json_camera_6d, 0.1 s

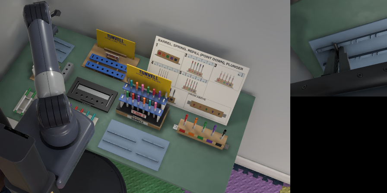R -481 -281 2083, -4 51 86, 89 40 -20, 6. Base. Camera 1689, 4 -51 -86
{"arm": {"position": [-0.481, -0.281, 2.083], "rotation": [0.450, -0.761, 0.468, 0.892, 0.405, -0.200], "gripper": 0.006}, "base": [0.000, 0.000, 0.000]}

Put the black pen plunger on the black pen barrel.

{"arm": {"position": [-0.480, -0.283, 2.079], "rotation": [0.450, -0.760, 0.469, 0.892, 0.404, -0.201], "gripper": 0.000}, "base": [0.000, 0.000, 0.000]}
